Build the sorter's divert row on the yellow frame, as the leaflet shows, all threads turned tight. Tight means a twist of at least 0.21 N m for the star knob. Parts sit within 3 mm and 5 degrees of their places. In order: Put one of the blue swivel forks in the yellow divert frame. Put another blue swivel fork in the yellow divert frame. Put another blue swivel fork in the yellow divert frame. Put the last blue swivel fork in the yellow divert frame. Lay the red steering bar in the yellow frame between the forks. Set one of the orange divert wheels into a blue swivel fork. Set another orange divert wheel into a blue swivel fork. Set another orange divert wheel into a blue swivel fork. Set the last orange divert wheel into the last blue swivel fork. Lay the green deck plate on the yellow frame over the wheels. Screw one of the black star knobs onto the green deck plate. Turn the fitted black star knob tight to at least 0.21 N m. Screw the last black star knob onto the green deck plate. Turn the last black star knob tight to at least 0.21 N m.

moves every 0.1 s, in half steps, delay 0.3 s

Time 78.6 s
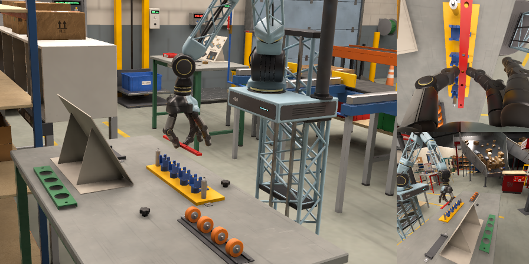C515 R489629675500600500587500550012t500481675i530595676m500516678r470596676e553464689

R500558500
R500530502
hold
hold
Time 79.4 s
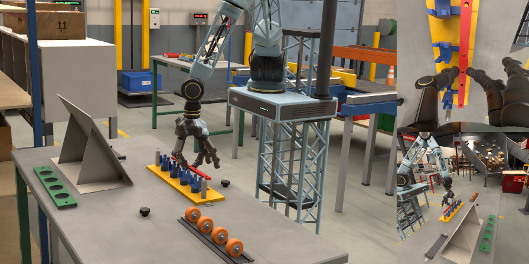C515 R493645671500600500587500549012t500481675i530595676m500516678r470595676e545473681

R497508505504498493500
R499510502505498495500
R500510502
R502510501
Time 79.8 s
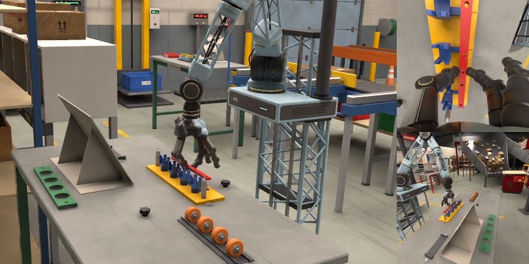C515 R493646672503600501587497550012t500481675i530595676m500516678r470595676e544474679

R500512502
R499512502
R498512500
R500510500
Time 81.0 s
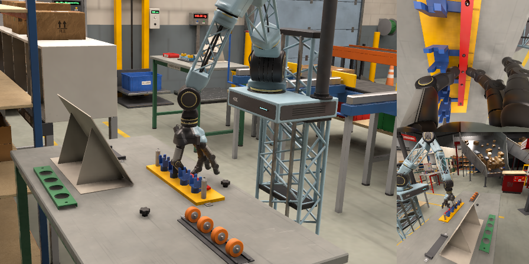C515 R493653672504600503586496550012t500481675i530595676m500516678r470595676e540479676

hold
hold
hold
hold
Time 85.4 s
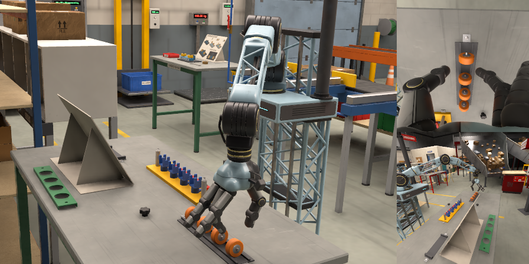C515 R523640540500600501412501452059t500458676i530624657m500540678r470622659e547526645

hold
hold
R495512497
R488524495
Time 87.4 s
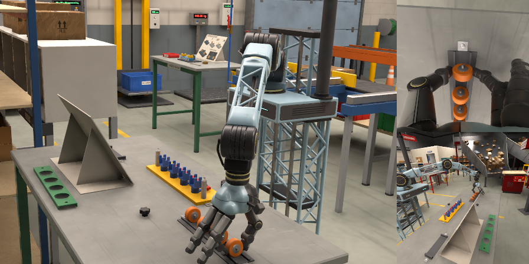C515 R522653537500600500413500451038t500468675i530609669m500529677r470609669e546539641

R484422561
R478440588502500501500i500495503r500498501
R474460603i500494503r500495503
R472472612504500501500
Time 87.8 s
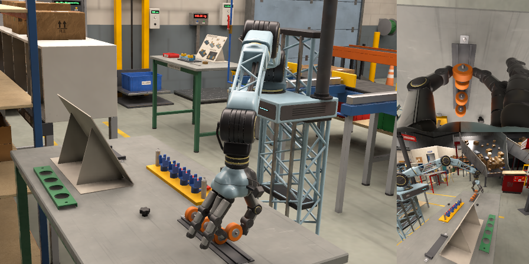C515 R521640544500600500413500451038t500468675i530602673m500529677r470606671e545523646

R468476621506502501500
R469478627507500502500
R469478625i500498500
R469478625507500502500
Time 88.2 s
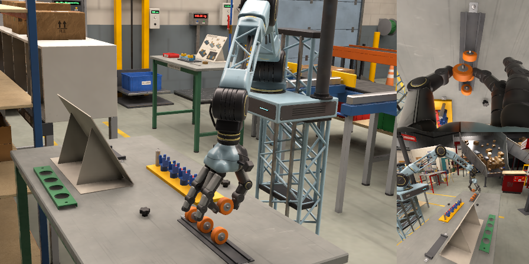C515 R515633567499600502413500451038t500468675i530596676m500529677r470602674e544501657

R469478625
R471480624506500501500
R469478625507500502500
R468478623
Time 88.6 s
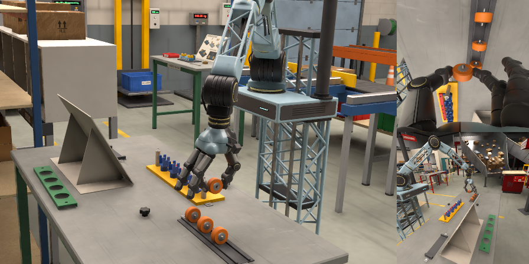C515 R509629592497600505413500451038t500468675i530594676m500529677r470601674e542484670

R468480623504500501500
R469484625504500501500
R470498621506500501500
R477524600506500501500
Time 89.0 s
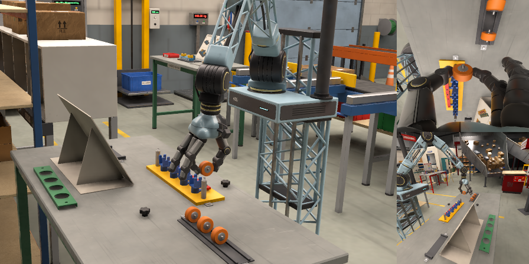C515 R504625618496600507413500451038t500468675i530594676m500529677r470601674e541471683

R483548572504500501500
R491558537
R497548511
R498526500
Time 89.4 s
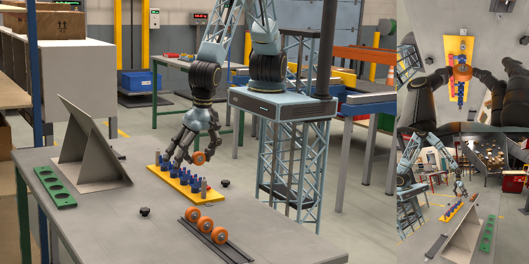C515 R499629639496599509413501451038t500468675i530594676m500529677r470601674e538467690

R500508500
hold
hold
hold
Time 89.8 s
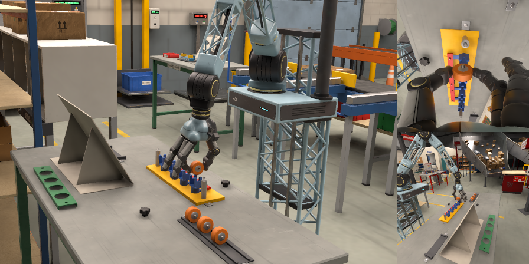C515 R498636640495599510413501451038t500468675i530594676m500529677r470601674e536471687

R498500500500500502500
R496504501
R496508499503500503500
R496510499
R500512500
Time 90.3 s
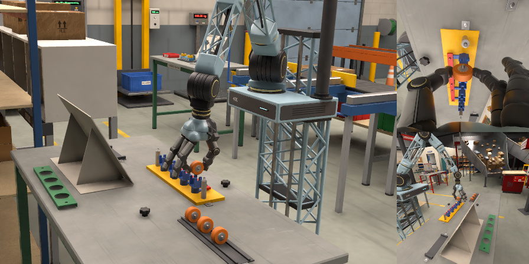C515 R498636641495599510413500451038t500468675i530594676m500529677r470601674e537471686

R500512502
R500512500
R500512500
R500512500
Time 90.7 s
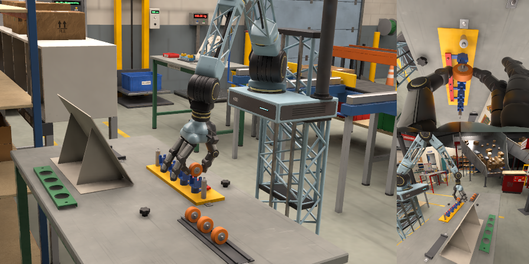C515 R498638640493599511413500451038t500468675i530594676m500529677r470601674e537473684

R500510502
R500510500
R500512500
R500512500
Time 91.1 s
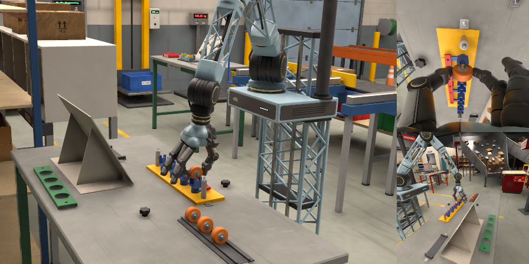C515 R497641640493599511413500451038t500468675i530594676m500529677r470601674e537474682

R500512502
R500510502
R500510500
R500508500
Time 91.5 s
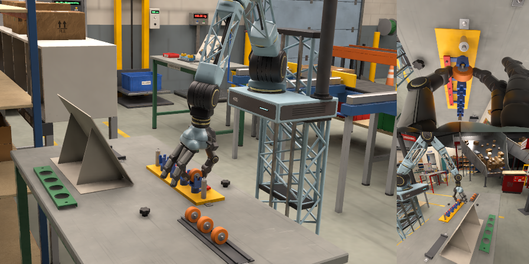C515 R497643640493599511413500451038t500468675i530594676m500529677r470601674e536475681

R500506500
hold
hold
Rt500508498m500489497
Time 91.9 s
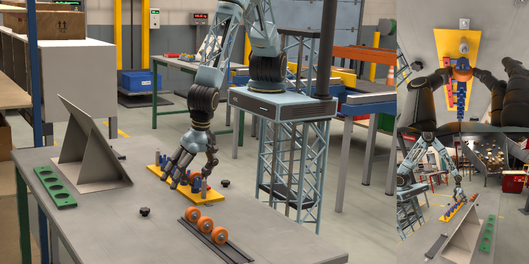C515 R498645640493599511413500451038t500468675i530594676m500529677r470601674e535477680

Rt500501500m500499500
R500500500t500499500m500501500
R500498500
R500496500t500499500
R500490500
R500474502t500497500i500502499m500503500r500502499
R501456496t500492500i500512494m500509500r500510494
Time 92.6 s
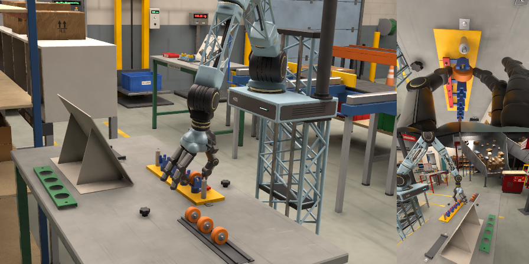C515 R498645640493599511413500451042t500466675i530594676m500531677r470601674e536476680

R507442468498500499500t500490500i500520489m500511500r500513491
R515442433497500497500t500493500m500507500r500512492
R521462398497500497500t500497500i500518488r500511492
R525484383497500497500r500511491
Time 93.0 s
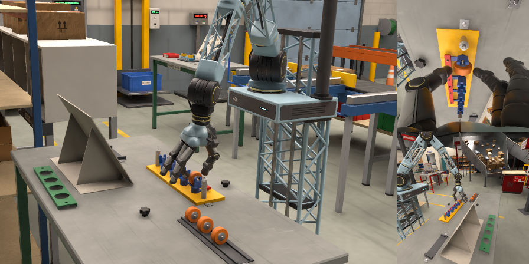C515 R498637638494599510413500451054t500460675i530604671m500538678r470609670e538472684

R525500375495500497500i500509493m500500501r500508493
R527504372493500498500i500505496
R527506374493500498500r500505496
R527506374493500498500
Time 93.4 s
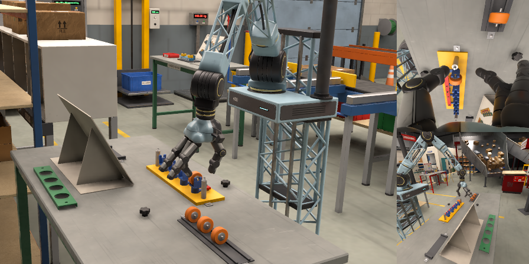C515 R502632615496600508413500451060t500457675i530621660m500541678r470620661e540477678

R525506375493500498500r500505496
R525506375493500498500r500502498
R527506374493500498500
R528508376493500498500
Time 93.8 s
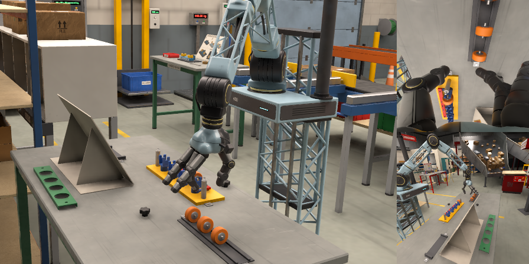C515 R508633589498600505413500451060t500457675i530625657m500540678r470624657e541488667

R524516385493500498500r500502498
R521526400r500503497
R513538435496500499500
R505542470
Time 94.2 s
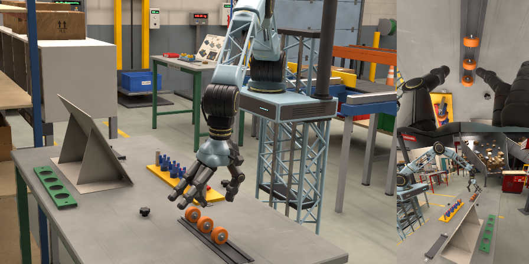C515 R513635564500600502413501451060t500457675i530625657m500540678r470622659e542504656

R499528496
R498512500
R500500500
hold
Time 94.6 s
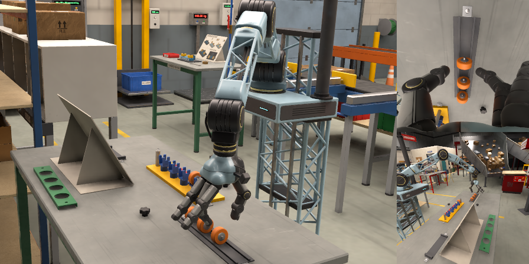C515 R515642555500600501413500451060t500457675i530625657m500540678r470622659e542515650

hold
hold
R496512501500498500500
R492526500
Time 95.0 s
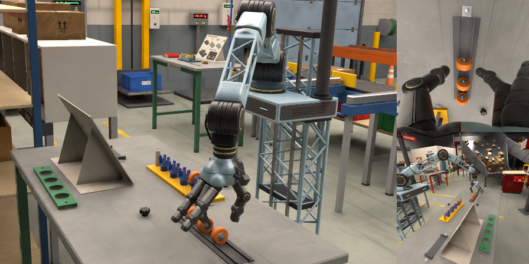C515 R515642555500600500413500451060t500457675i530625657m500540678r470622659e542515650

R492540500
R496546499t500501501m500498500r500502498
R500540500t500505501m500494500
R500528500t500508501m500491500
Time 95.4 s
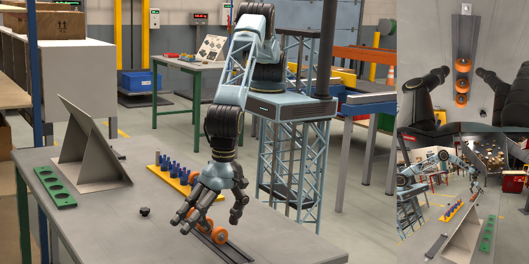C515 R514647554500600500413500450060t500457675i530625657m500540678r470622659e541518649

R500516500t500511500m500489500r500503497
Rt500506500m500494500
Rt500506500m500495500
Rt500504499m500494498r500503497
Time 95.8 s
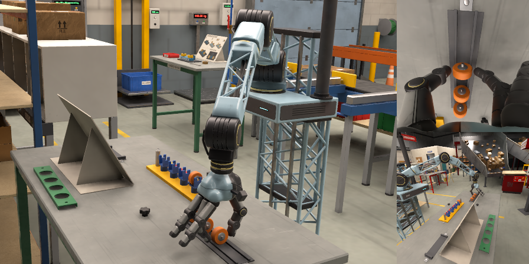C515 R514653554500600500413500450046t500464676i530625657m500533678r470621660e540522648

Rt500509497i500497503m500486495r500500499
Rt500513495i500492506m500478492r500496503
R500496502t500513496i500491508m500480493r500494505
R500478502t500513496i500492506m500479493r500494504
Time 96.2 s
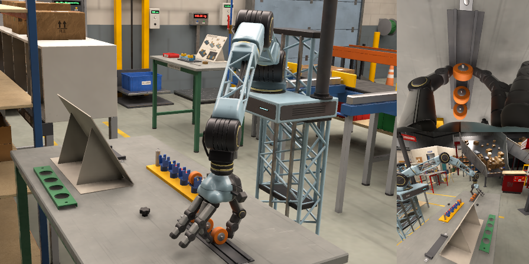C515 R514654554500600500413500450039t500467676i530624658m500530678r470620661e540522648

R499454504t500513496i500492506r500496503
R494430524i500492506r500496502
R486420551i500492505r500495503
R475430584502500501500i500492505
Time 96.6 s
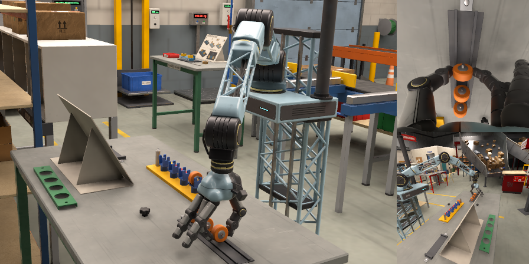C515 R514651554500600500413500450038t500468675i530615665m500529677r470611668e541521648

R471450608i500495503r500494504
R468470621504500501500i500494503r500494503
R467476625504500501500
R467480627506500501500
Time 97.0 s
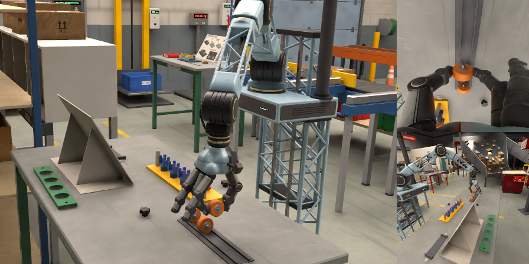C515 R510636570499600500413499450038t500468675i530605672m500529677r470606671e540500659

R467480625507500502500i500496502r500496502
R465480626
R467480625507500502500i500496502r500495502
R467480625
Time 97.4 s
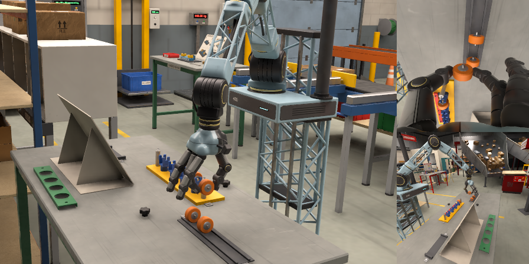C515 R503632596498600503413499450038t500468675i530600674m500529677r470601674e538484672

R468480623506500501500
R467480625506500501500
R465480626505500503500
R467486625505500503500
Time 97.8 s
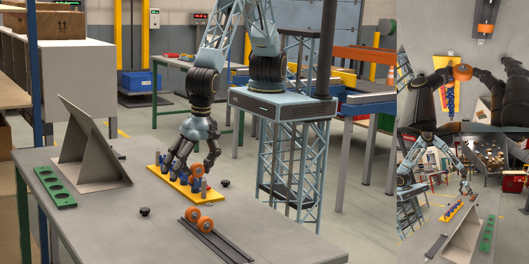C515 R497628621497600505413500450038t500468675i530596676m500529677r470595676e536472685

R468494621
R472520604504500501500
R477546582
R488558544
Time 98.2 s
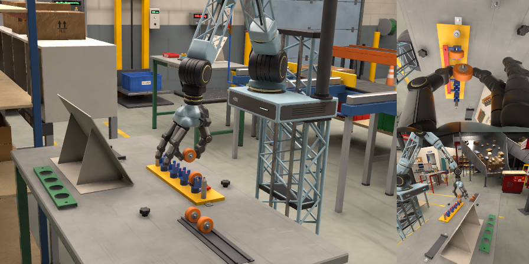C515 R491625644495600507413499450038t500468675i530596676m500529677r470595676e535465694

R496550515
R500530502
R500512500
R500502500
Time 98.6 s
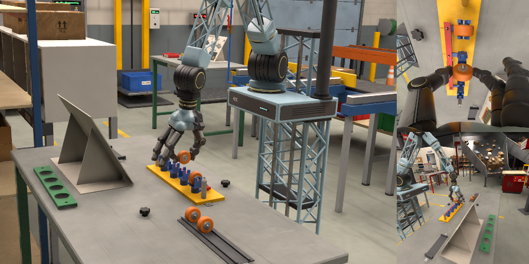C515 R487635658495600508413500450038t500468675i530596676m500529677r470595676e529466696

hold
hold
R502500500
R504504499502500501500
R506508499
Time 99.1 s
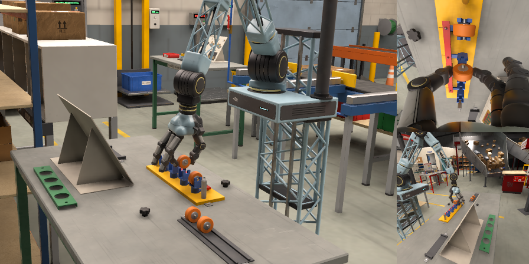C515 R487637658495600509413500450038t500468675i530596676m500529677r470595676e529468695

R503512497
R500512500
R500512500
R500512500
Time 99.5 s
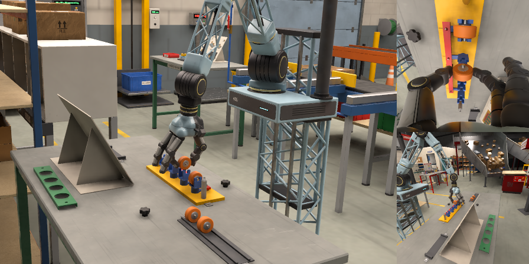C515 R488638658494599510413500450038t500468675i530596676m500529677r470595676e530469693

R500512500
R500510500
R500510500
R500512500
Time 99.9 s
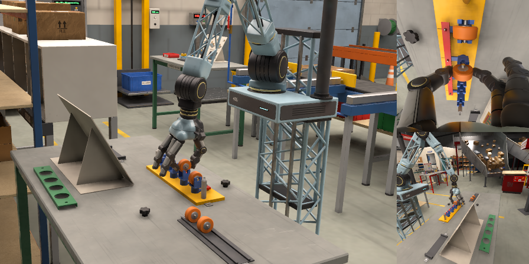C515 R488641658494599510413500450038t500468675i530596676m500529677r470595676e529470691

R500512502
R500512502
R500510502
R500510500
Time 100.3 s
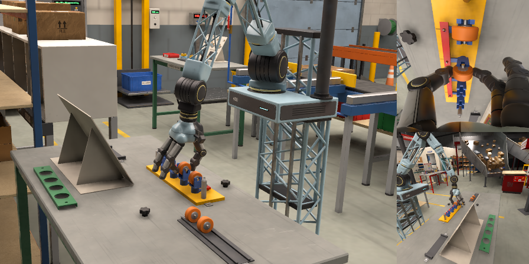C515 R488643658494599510413500450038t500468675i530596676m500529677r470595676e528472689

R500508500
R500506500
R500500500
hold
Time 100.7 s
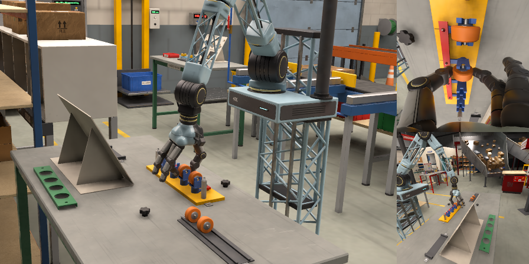C515 R488645658494599510413500450038t500468675i530596676m500529677r470595676e527473688

hold
hold
hold
hold
R500498500t500507498i500499500m500488497r500499500
